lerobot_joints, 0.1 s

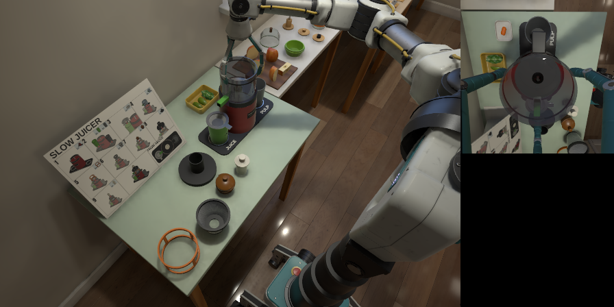R joints 76 45 -72 88 79 -97 -113, 643 -301 276, -1 0 -100, -90 44 1, 128, tips 0 -68 199, 61 37 200, -62 37 199. Torso joints 466. Base. Camera 105 367 990, 37 -43 -82, -76 -65 0
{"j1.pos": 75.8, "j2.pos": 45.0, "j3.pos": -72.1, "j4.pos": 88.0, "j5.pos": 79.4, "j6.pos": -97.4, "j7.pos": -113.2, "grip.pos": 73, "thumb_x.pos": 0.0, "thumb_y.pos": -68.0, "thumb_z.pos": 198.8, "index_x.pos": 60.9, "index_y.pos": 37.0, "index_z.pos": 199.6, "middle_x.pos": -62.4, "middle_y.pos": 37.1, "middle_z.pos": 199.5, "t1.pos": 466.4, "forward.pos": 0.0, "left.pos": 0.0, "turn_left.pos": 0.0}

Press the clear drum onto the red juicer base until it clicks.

{"j1.pos": 74.9, "j2.pos": 44.9, "j3.pos": -72.3, "j4.pos": 87.8, "j5.pos": 78.8, "j6.pos": -96.6, "j7.pos": -113.3, "grip.pos": 65, "thumb_x.pos": 0.0, "thumb_y.pos": -20.1, "thumb_z.pos": 194.8, "index_x.pos": -1.5, "index_y.pos": -0.7, "index_z.pos": 188.4, "middle_x.pos": 0.8, "middle_y.pos": -1.2, "middle_z.pos": 188.4, "t1.pos": 466.5, "forward.pos": 0.0, "left.pos": -0.1, "turn_left.pos": 0.0}
